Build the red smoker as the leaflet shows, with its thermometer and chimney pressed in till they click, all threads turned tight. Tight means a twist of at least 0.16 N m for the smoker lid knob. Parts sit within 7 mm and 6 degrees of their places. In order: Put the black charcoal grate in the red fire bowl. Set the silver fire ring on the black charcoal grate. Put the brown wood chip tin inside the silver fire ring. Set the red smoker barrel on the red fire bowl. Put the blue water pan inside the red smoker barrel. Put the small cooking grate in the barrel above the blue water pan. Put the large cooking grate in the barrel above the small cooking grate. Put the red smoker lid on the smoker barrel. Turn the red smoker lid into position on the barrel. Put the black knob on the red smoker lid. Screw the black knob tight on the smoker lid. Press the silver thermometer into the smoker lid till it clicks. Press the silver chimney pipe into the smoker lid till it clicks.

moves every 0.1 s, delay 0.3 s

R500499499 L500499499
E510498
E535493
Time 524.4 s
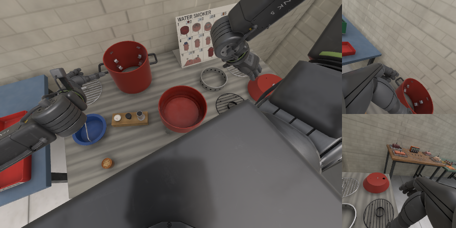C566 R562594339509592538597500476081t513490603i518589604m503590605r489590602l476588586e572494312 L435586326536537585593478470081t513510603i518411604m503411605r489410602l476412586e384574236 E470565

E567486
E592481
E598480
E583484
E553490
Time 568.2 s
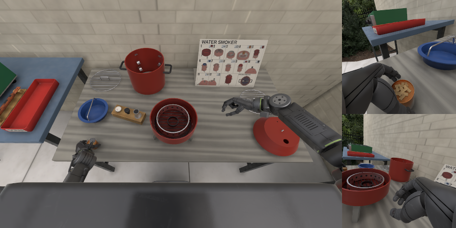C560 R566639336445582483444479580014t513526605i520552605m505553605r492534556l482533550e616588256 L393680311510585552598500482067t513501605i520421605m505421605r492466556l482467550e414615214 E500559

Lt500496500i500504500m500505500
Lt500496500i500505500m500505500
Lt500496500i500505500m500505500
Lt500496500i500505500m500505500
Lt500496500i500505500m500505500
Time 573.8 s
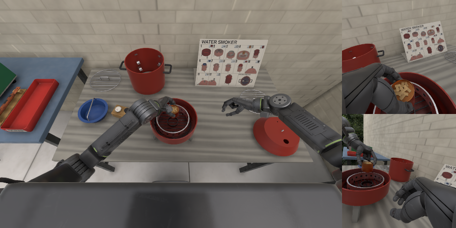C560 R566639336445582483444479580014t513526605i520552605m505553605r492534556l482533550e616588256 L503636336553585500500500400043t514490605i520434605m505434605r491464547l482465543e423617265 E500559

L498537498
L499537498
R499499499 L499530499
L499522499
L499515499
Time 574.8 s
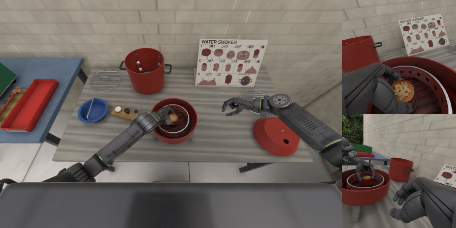C560 R566639336445582483444479580014t513526605i520552605m505553605r492534556l482533550e616588256 L502656336553585503500504400043t513490604i520434605m505434605r491464547l482465543e424620258 E500559

Lt503476495i498512498
hold
hold
Lt500488499i500506500m500506499
Lt499500500i501500500m501500500
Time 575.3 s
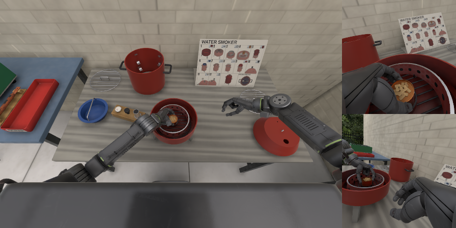C560 R566639336445582483444479580014t513526605i520552605m505553605r492534556l482533550e616588256 L502658336553585503500504400043t514490604i520434605m505434605r491464547l482465543e425620258 E500559

Lt499501500i500499500m500499500
Lt499501500i500499500m500498500
Lt499501500i500498500m500498500
Lt500502500i500498500m500497500
Lt500504500i500495500m500496500r500502502l500501503
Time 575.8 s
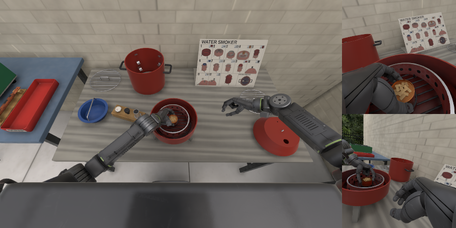C560 R566639336445582483444479580014t513526605i520552605m505553605r492534556l482533550e616588256 L502658336553585503500504400047t514492605i520432606m506432605r491464547l482465543e425620258 E500559

Lt499502500i500496500r500501503
Lr500502506l501502505
Ll500500503
Lt500499500r500500503l500500502
Lr500500502l500500501
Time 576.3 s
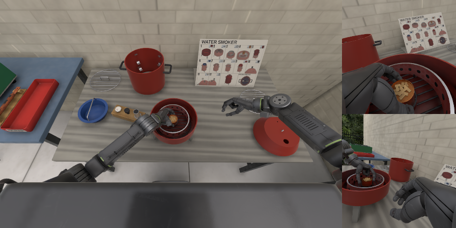C560 R566639336445582483444479580014t513526605i520552605m505553605r492534556l482533550e616588256 L502658336553585503500504400055t513495605i520428606m505428605r491465550l482466545e425620258 E500559

Lr500500502l500500501
hold
Ll500500501
hold
L499498499t500503500i500497500m500497500
L499490499t500506500i500494500m500494500e496497505
L499478500t500497500i500502500m500503500l501501501
L497463503501500500500t500489500i500510500m500511500
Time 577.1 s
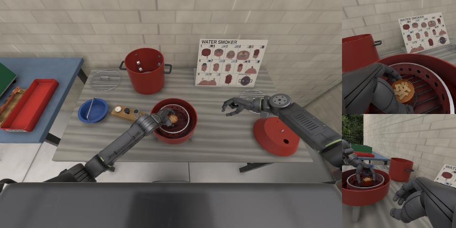C560 R566639336445582483444479580014t513526605i520552605m505553605r492534556l482533550e616588256 L502658336553585503500504400054t513494605i520427606m505428605r492466555l481466549e425620258 E500559

L493453509502500501500m500512500
L482458524505500504500t500496500m500505500
L472469540507499507500t500497500i500505500m500503500
L465480551509498509500t500501500i500501500
L461484556510498510500t500494499i499504499m500505499l500500499
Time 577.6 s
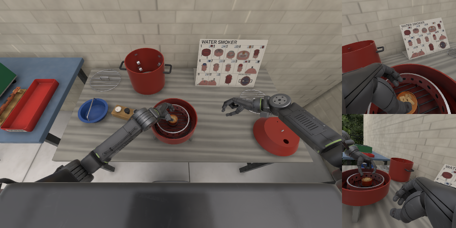C560 R566639336445582483444479580014t513526605i520552605m505553605r492534556l482533550e616588256 L501646338552585504500505400041t513488605i520433606m506435606r492466555l482467550e422618261 E500559

L460486556510498510500t500499500i500501500m500501500l500500499
L460486556510498510500t500495499i500503499m500502499e493480529
L460486556510497510500t499500500i500499500m500498500l500500501e495479529
L460486557511497510500t499500500i500499500
L460486557511497510500t500501500
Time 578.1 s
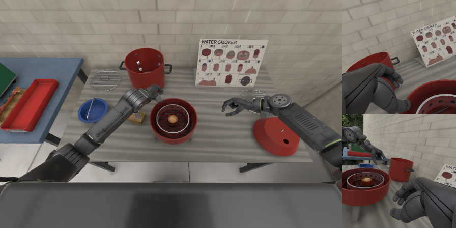C560 R566639336445582483444479580014t513526605i520552605m505553605r492534556l482533550e616588255 L486638360541590516500518402034t513485604i520437605m505438605r492466555l482467549e418612272 E500559

L461487556511498510500
L462487554510498510500
L465488550509498509500
L471490540508498507500
L478493529506498506500
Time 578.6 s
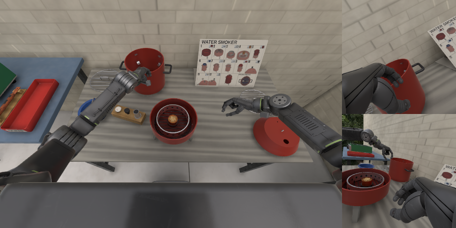C560 R566639335445582483444479580014t513526605i520552605m505553605r492534556l482533550e616588255 L468632388526591532500533406035t512484604i520437605m506437605r492466555l482467550e418601286 E500559

L487496517
L494498507
hold
hold
hold
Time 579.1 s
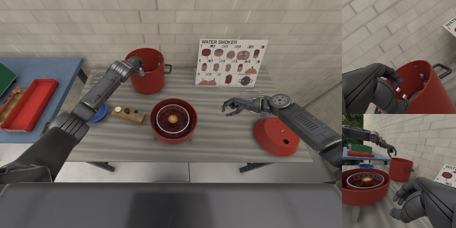C560 R566639335445582483444479580014t513526605i520552605m505553605r492534556l482533550e616588255 L459629400518590539499540408035t512484604i520437605m506437605r492466555l482467550e420596292 E500559

L500507498
L500514498501499500500
L500521498
L500523498
L500521498
L500517498
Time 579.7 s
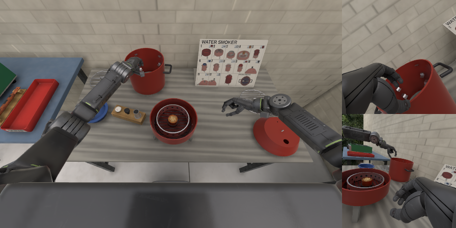C560 R566639335445582483444479580014t513526605i520552605m505553605r492534556l482533550e616588255 L459631400517590540499540409035t512484604i520437605m506437605r492466555l482467550e421597292 E500559

L500513498
L499511498
L499507499
L499504499
hold
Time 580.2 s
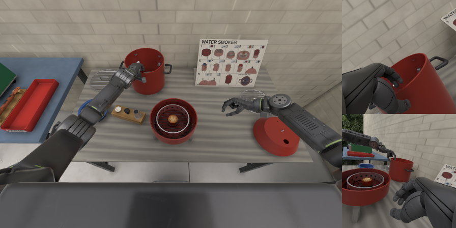C560 R566639335445582483444479580014t513526605i520552605m505553605r492534556l482533550e616588255 L459640400517590540500541409035t512484604i520437605m506437605r492466555l482467550e425600291 E500559

hold
hold
Lt500498500i500503500m500503500
Lt500496500i500505500m500505500
hold
Lt500496500i500505500m500505500
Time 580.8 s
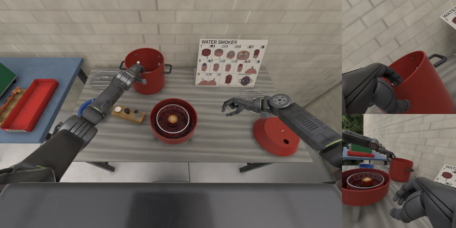C560 R566639335445582483444479580014t513526605i520552605m505553605r492534556l482533550e616588255 L459642400517590540500541409035t512484604i520437605m506437605r492466555l482467550e426600291 E500559

Lt500497500i500505500m500505500
Lt500497500i500505500m500505500
Lt500497500i500505500m500505500
Lt500497500i500505500m500505500
Lt500496500i500505500m500505500
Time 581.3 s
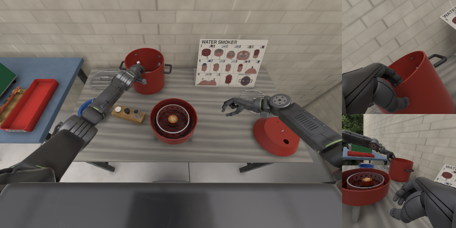C560 R566639335445582483444479580014t513526605i520552605m505553605r492534556l482533550e616588255 L459642400517590540500541409022t513479604i520445605m505445605r492466555l482467550e426600291 E500559

Li500505500m500505500
Lt500496500i500505500m500505500
Lt500496500i500505500m500505500
Lt500496500i500505500m500505500
Lt500496500i500502500
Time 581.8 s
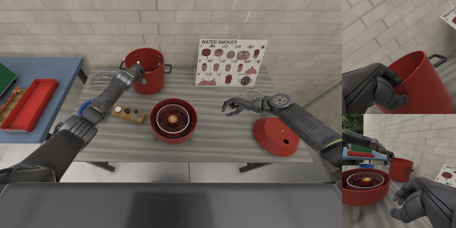C560 R566639335445582483444479580014t513526605i520552605m505553605r492534556l482533550e616588255 L459642400517590540500541409009t513474604i520452605m505452605r492466555l482467550e426600291 E500559

Lt500496500i499501499
Lt500493498i498507498m499505498l500500499
Lt503475488i496516493m498514492r500500498l500500498
Lt506461474i493525487m497521485l501500498
Lt507459468i493527483m497523482r500500497l501499498
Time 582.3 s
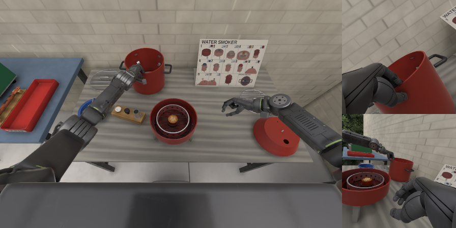C560 R566639335445582483444479580014t513526605i520552605m505553605r492534556l482533550e616588255 L459642400517590540500541409001t513470605i520455606m506457606r492466555l482467550e426600291 E500559

Lt507460469i494526484l501499498
Lt507461470i493525485r500500498
Lr500500498l500500498
Lr500500498
L501498495
L502498491501501499500r500500498l500500498
L503497483
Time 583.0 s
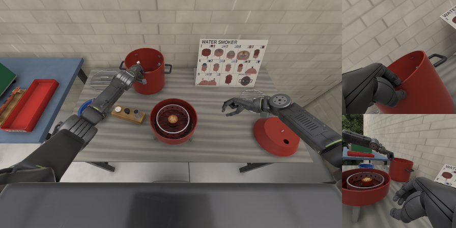C560 R566639335445582483444479580014t513526605i520552605m505553605r492534556l482533550e616588255 L459642400517590540500540409000t514466603i520457605m505459605r492466551l482466546e426600291 E500559

L505497476
L506497468t505461471r500499498l500499499e486514478
L507497463
L508497460
L509497459
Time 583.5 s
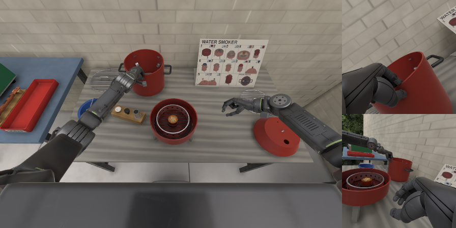C560 R566639335445582483444479580014t513526605i520552605m505553605r492534556l482533550e616588254 L461642393518590540500540409000t514466603i520456606m505459605r492466548l482466544e422603285 E500559

L508497461
L508497465
L506497471r500499500l500499499
L504497478
L503497485
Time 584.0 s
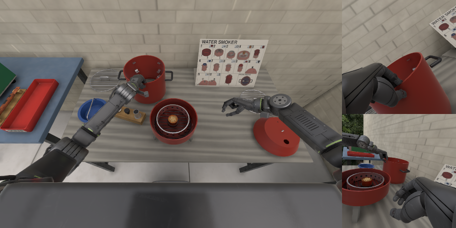C560 R566639335445582483444479580014t513526605i520552605m505553605r492534556l482533550e616588255 L464642378518590540500540409000t514467603i520456606m505459605r492465547l482465543e418610274 E500559

L502497491
hold
hold
hold
hold
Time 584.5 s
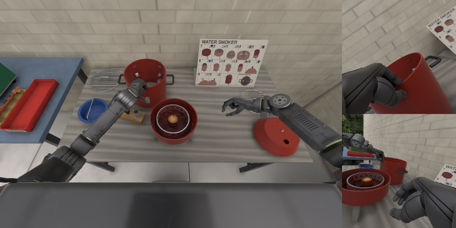C560 R566639335445582483444479580014t513526605i520552605m505553605r492534556l482533550e616588255 L466642372518590540500540409000t514467603i520456606m505460605r492464547l481464542e417612270 E500559

hold
L499498499
L499499499500500500500
hold
Lt503461471i493524486
hold
L499499499500500500500
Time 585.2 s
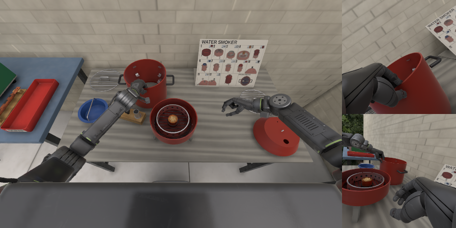C560 R566639335445582483444479580014t513526605i520552605m505553605r492534556l482533550e616588255 L466642372518590539500540408000t514467603i520457606m505460605r492464547l481464542e416612270 E500559

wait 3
Lt503461473i493523487m497520485
Lt500479490i497512495m499510493
Lt500501500i499500500m500501500
L500499499i499499500m500499500
Lt500501500i500499500m500498500
Lt500501499i500498499m500498499
Lt500502499i500497499m500497499
Lt499506500i500492499m500491500r500501503l500501501
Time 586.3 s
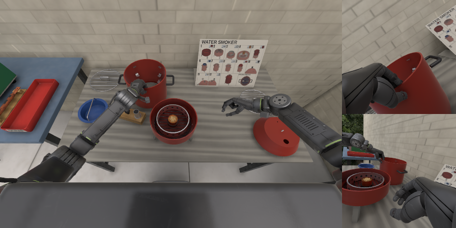C560 R566639336445582483444479580014t513526605i520552605m505553605r492534556l482533550e616588255 L466642372518590539500540408001t514470604i520455606m505458605r492464547l481464542e416612270 E500559

Lt499505501i500493500l501502504
Lt499502501i500496500r500502504l501503504
Lt499501501i500498500m500496500r500501505l501501504
L499494499501500500500t500504500i500495500m500493500l500500503
L498486500502500500500t500504500
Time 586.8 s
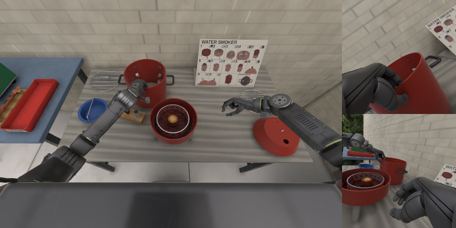C560 R566639336445582483444479580014t513526605i520552605m505553605r492534556l482533550e616588255 L466642372518590539499540408013t513475603i520448605m505450605r492465550l482466544e416612270 E500559

L498476501r500500502
L497467501m500499500l500500501
L490463507497497498500t500506500i500494500m500495500l500500501
L480464515492492495500
L472469522488488492500
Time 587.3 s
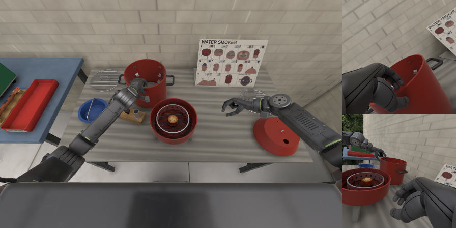C560 R566639336445582483444479580014t513526605i520552605m505553605r492534556l482533550e616588255 L465638373518590540499541409024t513479604i520443605m505442605r492466555l482467549e416611270 E500559

L469474525487487491500
L472480522489488492500
L478485517491491494500
L486491510494494497500
hold
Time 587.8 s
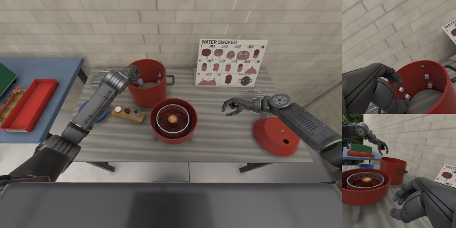C560 R566639336445582483444479580014t513526605i520552605m505553605r492534556l482533550e616588255 L458625379521592532513530406035t513484604i520437605m505437605r492466556l482467549e413605278 E500559

L497498501
hold
hold
hold
B503504496
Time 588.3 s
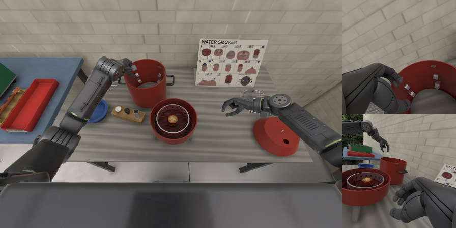C560 R566639335445582483444479580014t513526605i520552605m505553605r492534556l482533550e616588255 L452621384523594526522521405035t513485604i520437605m505437605r492466556l482467549e414602283 E500559

B511513485
B521524471
L496502502500500499500 B530533459
B536538453
B537540452
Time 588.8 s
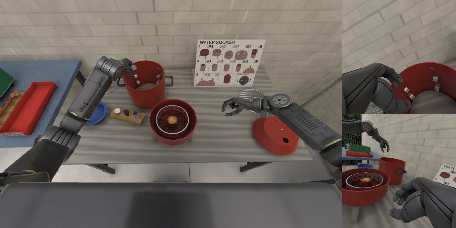C559 R565639336445582484444478580014t513526605i520552605m505553605r492534556l482533550e615588257 L451621385522594527522522405035t513485604i520437605m505437605r492466556l482467549e413602283 E500559

B534537455
B527529464
B517518477
B507507491
hold
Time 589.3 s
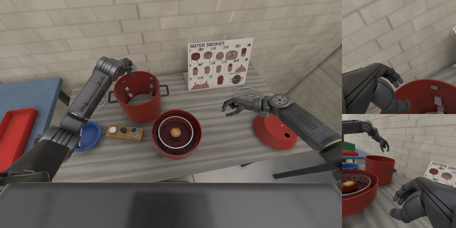C560 R567639335446582483444479580014t513526605i520552605m505553605r492534556l482533550e618588255 L453622383524594526522521405035t513485604i520437605m505437605r492466556l482467549e416602280 E500559

hold
hold
hold
hold
hold
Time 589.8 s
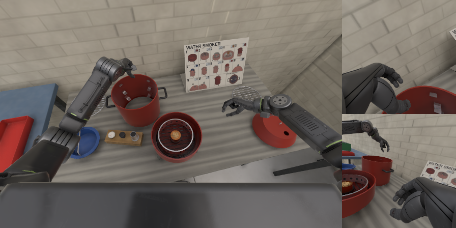C560 R566639335445582484444479580014t513526605i520552605m505553605r492534556l482533550e616588256 L452621384523594527522522405035t513485604i520437605m505437605r492466556l482467549e413602284 E500559

hold
R499499499i500501500 L499499499
R491497503t500494500i500506500m500505500 L496501502499498498500
R480495508500501499500t500489500i500511500m500510500 L491504507497496496500
R465492514499502497500 L484509513494492494500
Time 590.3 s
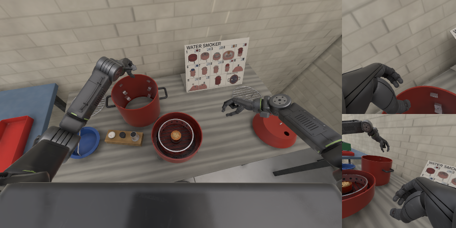C560 R566639335445582483444479580014t513526605i520552605m505553605r492534556l482533550e616588255 L452621384523594526522521405035t513485604i520437605m505437605r492466556l482467549e414602283 E500559

R452490519499503496500 L478512519492490492500
R441488521499503495500 L474514521491488490500
R436487521499503495500 L474513522491488490500
R433487519499503495500 L478511518493489492500
R431487516499504495500 L484508512495492494500
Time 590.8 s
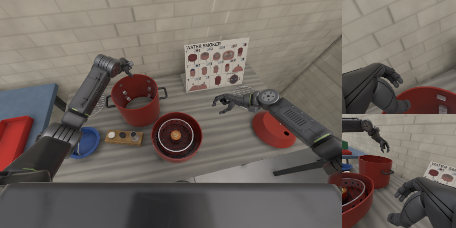C560 R554637341448583483445482582035t513516605i520563605m505563605r492534556l482533550e614590260 L447624389528593522532513406035t513485604i520437605m505437605r492466556l482467549e416600286 E500559

R430488512499504495500 L490504506497495497500
R429489509499504495500
R428490505499504495500
R428491502498504495500e457508533
R428492498498504495500
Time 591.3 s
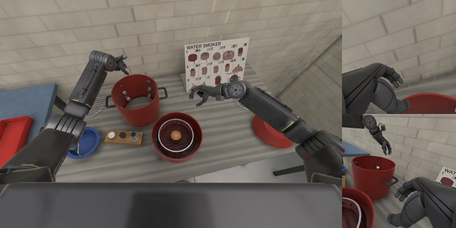C560 R526633348453587484448488584035t513515605i520563605m505563605r492534556l482533550e604593274 L440628395535592518544501410035t513485604i520437605m505437605r492466556l482467549e420596291 E500559

R429493495499504495500
R429494491499504495500
R430495487499504495500
R433496484498503495500
R438497483498503496500
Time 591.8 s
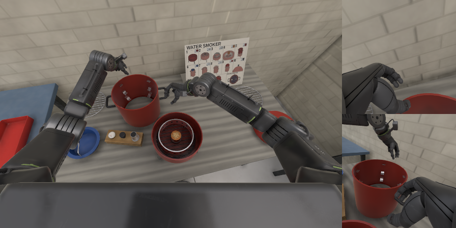C560 R493630348460590483452495587035t513515605i520563605m505563605r492534556l482533550e582598289 L440629395535592518544500410035t513485604i520437605m505437605r492466556l482467549e420596292 E500559

R451498484499502497500
R464498487500502498500
R480499492
hold
hold
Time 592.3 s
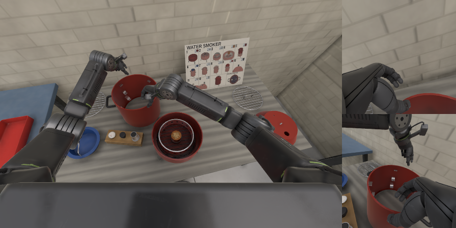C560 R471629343464592482455500589035t513515605i520563605m505563605r492534556l482533550e564600294 L440629395535592518544500410035t513485604i520437605m505437605r492466556l482467549e420596292 E500559

R501499498500500500500
hold
hold
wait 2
R502500499 L502499498
hold
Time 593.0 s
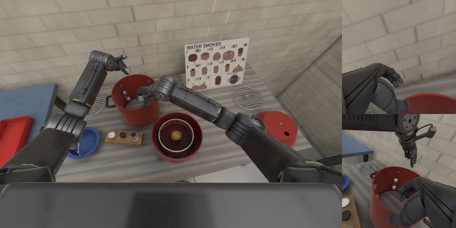C560 R467629341465592483456500590035t513515605i520563605m505563605r492534556l482533550e560600294 L440629395535592518544500410035t513485604i520437605m505437605r492466556l482467549e420596292 E500559

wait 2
R501506499 L501505499
R501512499 L501511500500500499500
R501519499 L501519500
R501523500e498504497 L501522500
R501522500 L501522499
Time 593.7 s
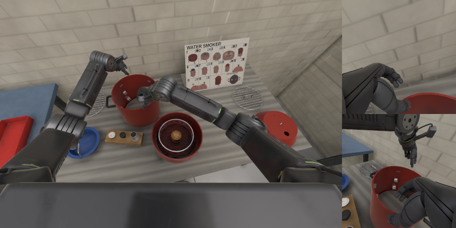C560 R467631342465592483456500590035t513515605i520563605m505563605r492534556l482533550e560601293 L440630395535592517544500410035t513485604i520437605m505437605r492466556l482467549e421597292 E500559

R501519499 L501519499
R501515499 L501515499
R501512499 L501511499
R500507499 L501507499
hold
